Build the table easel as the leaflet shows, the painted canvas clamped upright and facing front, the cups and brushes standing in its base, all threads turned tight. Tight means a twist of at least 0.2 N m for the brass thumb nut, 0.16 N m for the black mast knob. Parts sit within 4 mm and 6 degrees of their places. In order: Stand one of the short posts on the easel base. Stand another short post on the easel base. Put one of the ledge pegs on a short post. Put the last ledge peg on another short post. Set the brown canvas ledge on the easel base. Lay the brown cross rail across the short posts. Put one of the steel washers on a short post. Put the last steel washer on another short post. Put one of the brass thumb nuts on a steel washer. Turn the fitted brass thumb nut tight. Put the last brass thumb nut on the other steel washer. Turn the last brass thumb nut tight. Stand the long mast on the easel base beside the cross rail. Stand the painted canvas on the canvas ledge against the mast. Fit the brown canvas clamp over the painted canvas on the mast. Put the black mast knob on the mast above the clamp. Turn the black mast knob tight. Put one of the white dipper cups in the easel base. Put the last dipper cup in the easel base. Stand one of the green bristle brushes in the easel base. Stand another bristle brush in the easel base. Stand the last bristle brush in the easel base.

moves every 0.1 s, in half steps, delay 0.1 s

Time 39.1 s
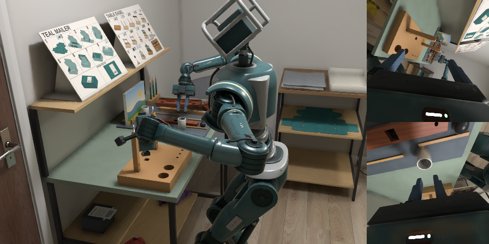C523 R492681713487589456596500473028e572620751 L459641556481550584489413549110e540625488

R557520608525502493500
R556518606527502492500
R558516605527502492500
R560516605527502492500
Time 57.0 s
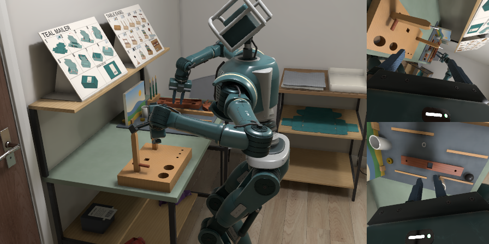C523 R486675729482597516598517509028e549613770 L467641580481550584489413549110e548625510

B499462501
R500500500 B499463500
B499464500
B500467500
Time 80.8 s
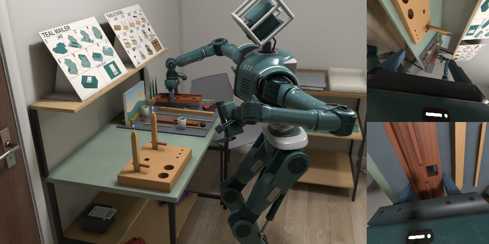C523 R480696797506600499467501405066e548618798 L521641576451550571472413541110e622625543

R479436436499538504500
R481442436498536502500
R484444438496536503500
R486442437496538503500
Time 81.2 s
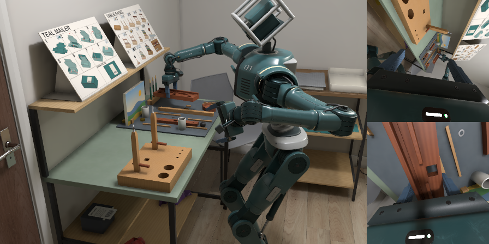C523 R476685785503600497445499417066e548616797 L521641576451550571472413541110e622625543

R486440437498538502500
R486440437498536502500
R488442439498536502500
R488440439498538502500
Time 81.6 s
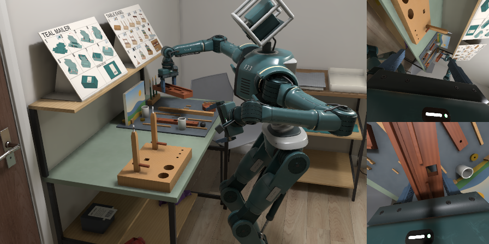C523 R473672772500600495424497435066e545613796 L521641576451550571472413541110e622625543

R490440439498538502500
R490438439498538502500
R490438439498538502500
R490442443499534504500e480468483
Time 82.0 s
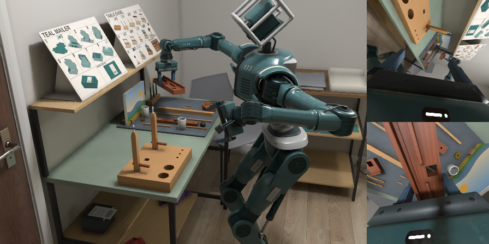C523 R470660759496600495409495459066e541608793 L521641576451550571472413541110e622625543

R495464464498522502500
hold
hold
hold
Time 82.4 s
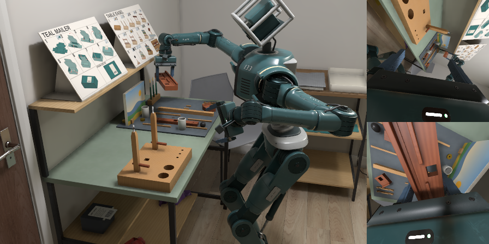C523 R469652751493600496404493475066e537604791 L521641576451550571472413541110e622625543

hold
B501503500
R500498500 B503507500
B505513500
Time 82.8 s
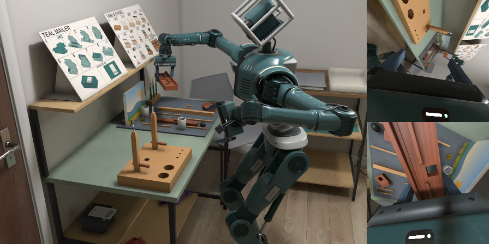C523 R469652751493600496404493475066e537604791 L521641576451550571472413541110e622625543

B508518500
B509523500
B511527500
B512530500
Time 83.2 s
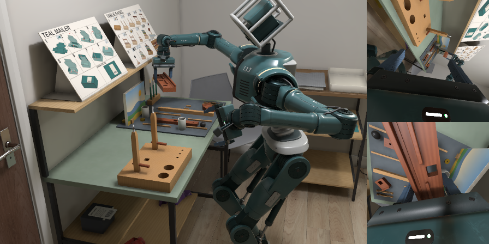C523 R466652744494600496404493475066e535604783 L518641568451550571472413541110e620625535

B514533501
B514535501
B515537501
B515538500
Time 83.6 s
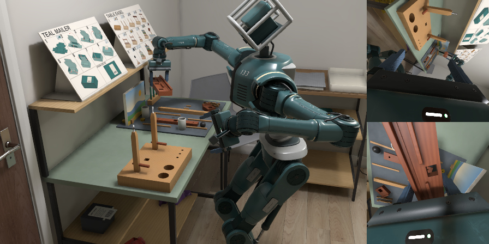C523 R461652729494600496404493474066e530604769 L514641554450550571472413541110e615625521

B515538500
B515536500
B514534501
B513532501
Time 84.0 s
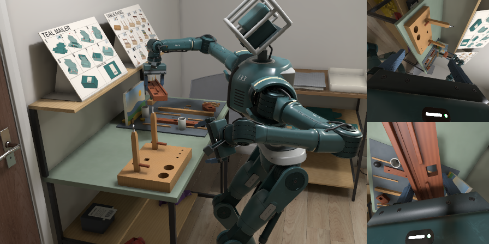C523 R456652713494600496404493474066e525604753 L509641537450550571472413541110e610625505

B511529500
B510525500
B508521500
B507516500
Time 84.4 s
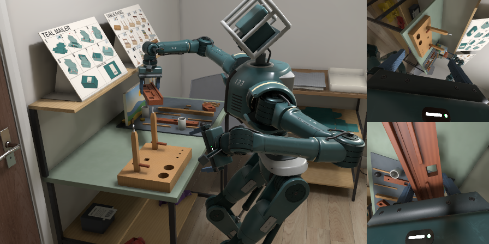C523 R452652700494600496404493474066e521604740 L505641524450550571472413541110e607625492

B505511500
B502505500
hold
hold
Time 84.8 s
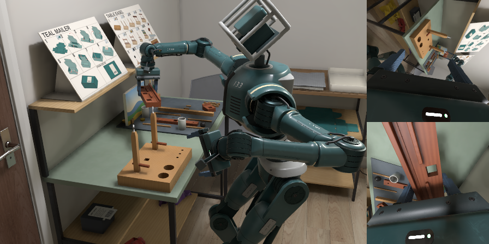C523 R451652694494600496404493474066e519604734 L503641519450550571472413541110e605625487

hold
hold
hold
hold
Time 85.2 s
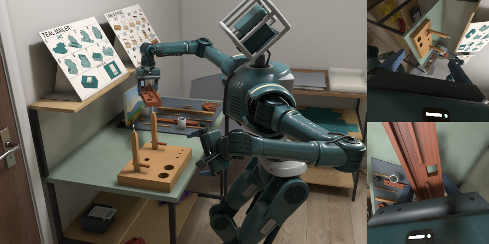C523 R451652695494600496404493474066e520604735 L504641519450550571472413541110e605625487

R483478466498514500500
R467458432498528500500
R468450409500532500500
R480456406500528500500
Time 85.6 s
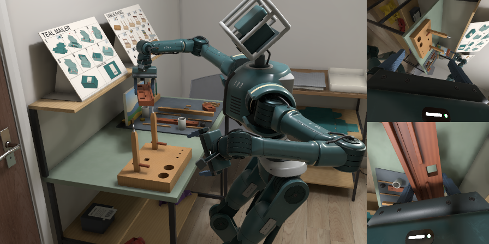C523 R446647686493600496401493487066e515601731 L504641519450550571472413541110e605625487

R499466403500522498500
R515474399499518496500e465464450
R523476398499516496500e469464448
R525476398499516496500e471468445
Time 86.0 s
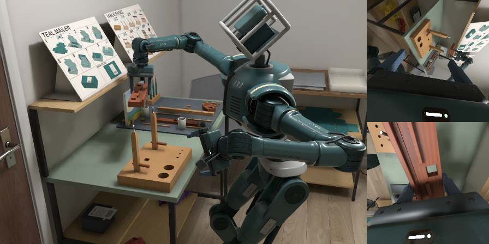C523 R447641665494600498400494504066e505594719 L504641519450550571472413541110e605625487

R527478400499516496500e470472441
R528476404499516496500e474470439
R530480403499516496500
R532486403499516496500
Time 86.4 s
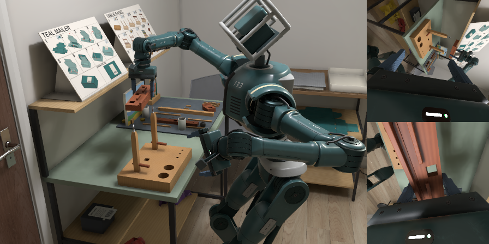C523 R452636644497600499401497516066e498587707 L504641519450550571472413541110e605625487

R534496405499516496500
R532506409499514496500
R526518434500510498500
R513522462500506498500
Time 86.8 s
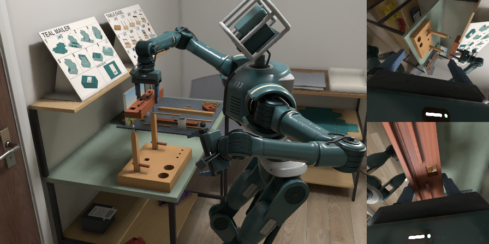C523 R459637624499600500404500527066e493583693 L504641519450550571472413541110e605625487

R506518483
R503512492498502500500
R503508496
R502502498
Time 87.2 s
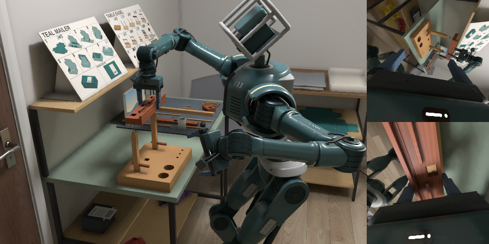C523 R460640620500600500404500529066e492584689 L504641519450550571472413541110e605625487

hold
hold
R500498500
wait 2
R500500500
R498504502500502500500
R498508502
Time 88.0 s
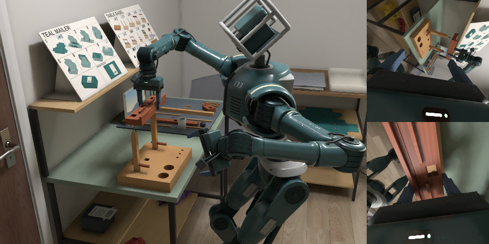C523 R460641620500600500404500529066e491584689 L504641519450550571472413541110e605625487

R498510502
R498510500500500502500e500496498
R498510500
R500508500
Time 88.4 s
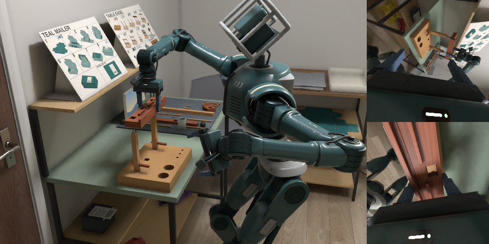C523 R460643621499600500405499530066e491585689 L504641519450550571472413541110e605625487

R500510502
R500510500
R500510500
R500508500
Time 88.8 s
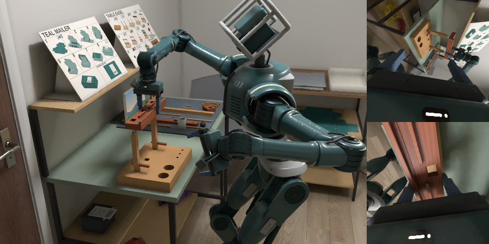C523 R460646621499600500405499530066e491585689 L504641519450550571472413541110e605625487

R500510500
R500510500
R500510500
R500508500
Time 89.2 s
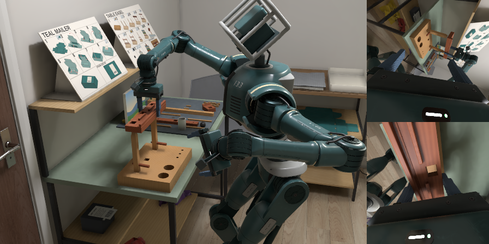C523 R459648621499600500405499530066e490586689 L504641519450550571472413541110e605625487

R502508500
R502510500
R500510500
R500510500
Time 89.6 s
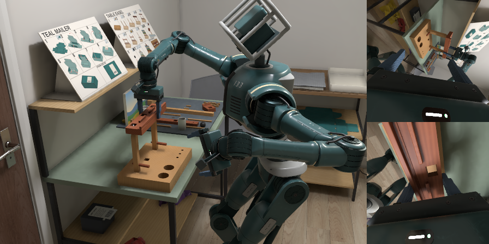C523 R460651621499600500405499530066e490587689 L504641519450550571472413541110e605625487

R500508500
R500510500
R500510498
R500510498
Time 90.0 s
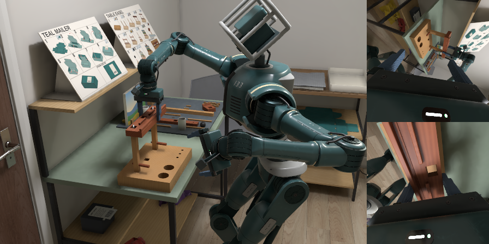C523 R460653621499600500405499530066e489588690 L504641519450550571472413541110e605625487

R500508500
R500508500
R500510500
R500510500
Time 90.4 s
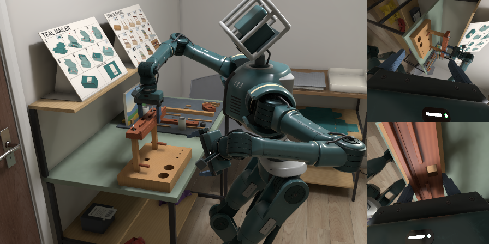C523 R460656621499600500405499530066e489589689 L504641519450550571472413541110e605625487

R500510500
R502508500
hold
R500498500
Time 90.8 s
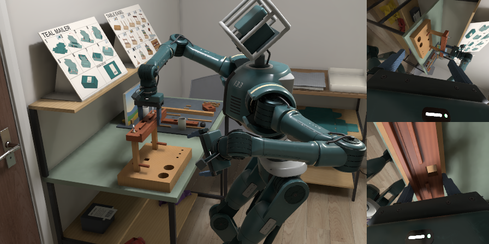C523 R460658621499600500405499530066e488590689 L504641519450550571472413541110e605625487

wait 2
R500514500
R500530500
R500538500
R500536498
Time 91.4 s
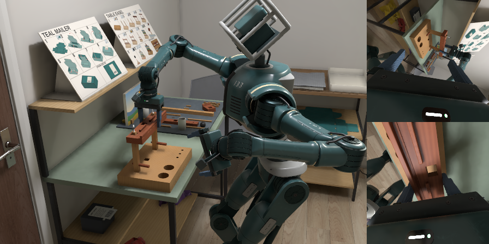C523 R460661621499600500405499530066e488592689 L504641519450550571472413541110e605625487

R500536500
R500536500e495510495
R500536500
R500536500
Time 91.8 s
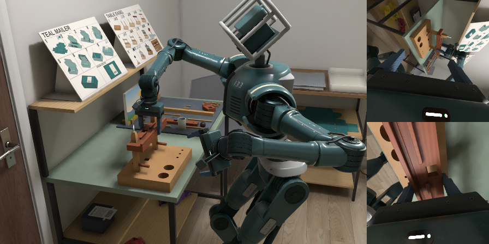C523 R460669621499600500405499530066e486595689 L504641519450550571472413541110e605625487

R500536500
R500536500
R500536500
R500536500
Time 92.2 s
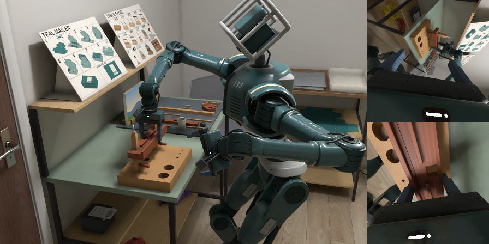C523 R460677621499600500405499530066e485599688 L504641519450550571472413541110e605625487

R500532498
R500524500
R500518500
R500510500
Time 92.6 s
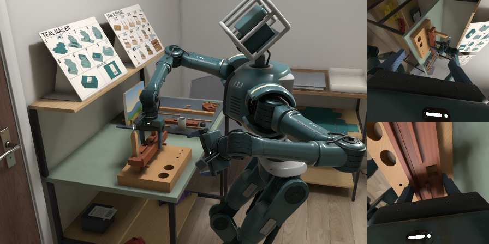C523 R460684621499600500405499530066e484603687 L504641519450550571472413541110e605625487

R500504500
hold
hold
R500502500500502500516
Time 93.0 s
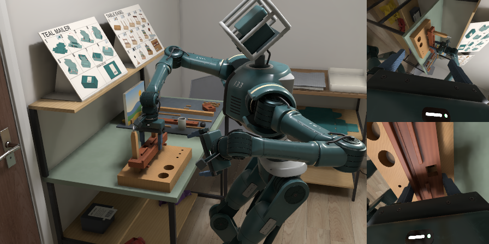C523 R460686620499600500405499530066e484603687 L504641519450550571472413541110e605625487

hold
R500502500500500500500
hold
R500494500
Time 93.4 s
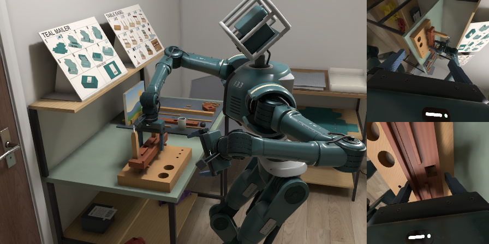C523 R460686621499600500405499530082e484603687 L504641519450550571472413541110e605625487

R500478500
R502462500
R502456500
R506456497
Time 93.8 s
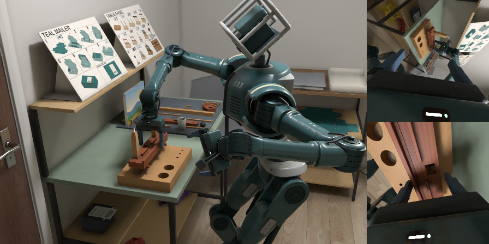C523 R460682620499600500405499530082e484601687 L504641519450550571472413541110e605625487

R519454493
R537454489e510468499
R552456485e512464496
R562458482e511464494
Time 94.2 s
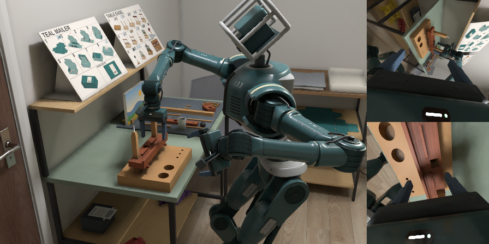C523 R464672619499600500405499530082e486596688 L504641519450550571472413541110e605625487

R564460479
R556466483
R533480490
hold
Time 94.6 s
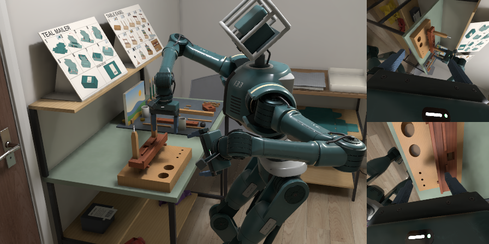C523 R476664615499600500405499530082e488589687 L504641519450550571472413541110e605625487

R500500500
hold
R504500512500494498466
R510498545500480498500
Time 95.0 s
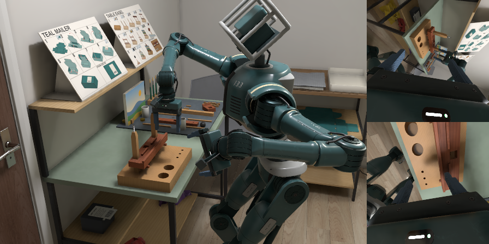C523 R478663615499600500405499530082e489589687 L504641519450550571472413541110e605625487

R514496579499468496500
R519496596499462496500
R519498598499460496500e543516593
R511502597499460496500e548518590
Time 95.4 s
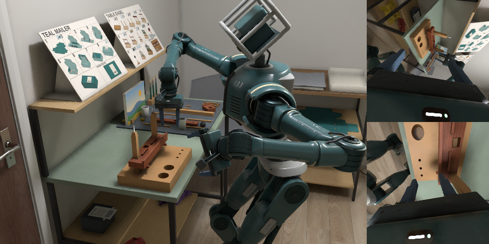C523 R481663629501600500401501511049e493591701 L504641519450550571472413541110e605625487

R503510600499462496500
R491520602500462498500
R483528601502460498500
R481532599502460498500
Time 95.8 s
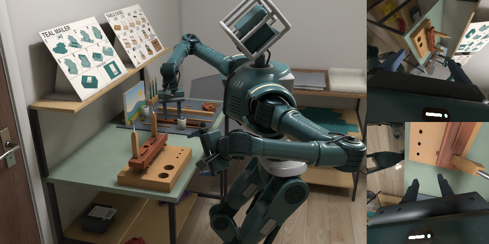C523 R482664650504600499402503482048e504597721 L504641519450550571472413541110e605625487

R483534599500460498500
R485536601500460500500e564534554
R485536603500460500500
R486534605500460502500
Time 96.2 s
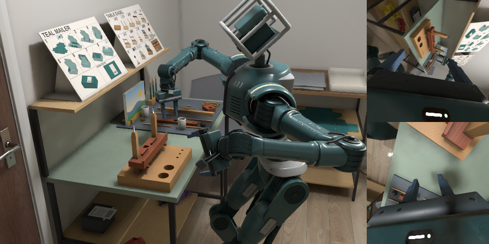C523 R478672671505600500411504454048e517606733 L504641519450550571472413541110e605625487

R490536606500462502500
R492536606500462502500
R494536608500460502500
R496536607500460502500
